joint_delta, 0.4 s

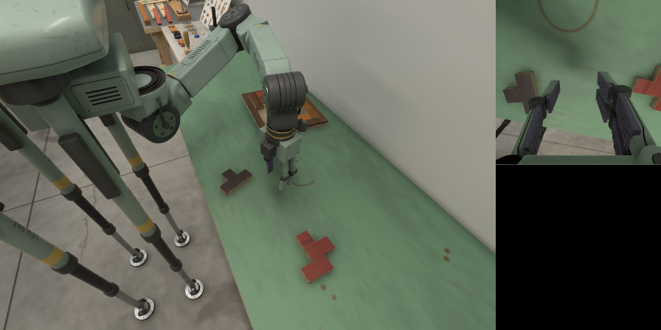R joints -29 109 75 131 68 88 -120, 489 -226 112, 3 -1 -100, 28 -96 2, 52. Torso joints 561. Base. Camera 270 -562 598, 24 62 -75, 92 -39 -2

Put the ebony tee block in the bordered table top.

R593482532481517500405500 B500500500
